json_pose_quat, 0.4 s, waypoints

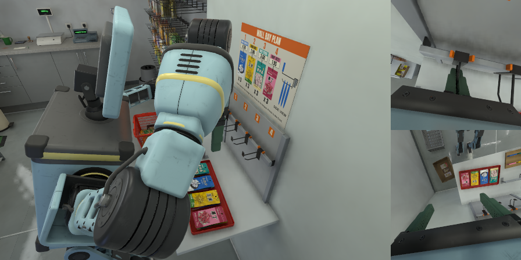R 352 -242 1372, 0 1 -100, 0 100 1, 110. L 636 254 1042, 54 1 -84, 1 -100 -1, 3. Base. Camera 207 -622 1674, 24 77 -59, 96 -29 0
{"right": {"position": [0.352, -0.242, 1.372], "rotation": [0.000, 0.000, 1.000, 0.003], "gripper": 0.110}, "left": {"position": [0.636, 0.254, 1.042], "rotation": [0.004, -0.960, -0.003, -0.280], "gripper": 0.003}, "base": [0.000, 0.000, 0.000]}

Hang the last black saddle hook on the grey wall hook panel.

{"left": {"position": [0.636, 0.254, 1.040], "gripper": 0.000}}
